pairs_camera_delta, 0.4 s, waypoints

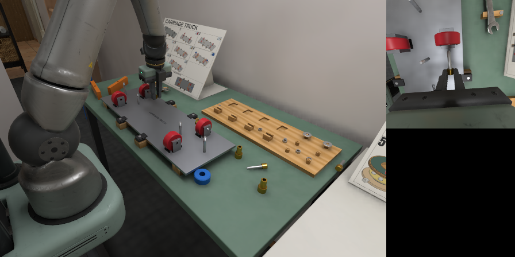R -141 -127 900, -7 79 61, 77 -35 54, 14. Base. Camera 423, 1 -84 -55

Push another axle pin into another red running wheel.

position x=-7 y=-4 z=+7 rotation rx=+0.0 ry=-0.1 rz=-0.1 grip=-6
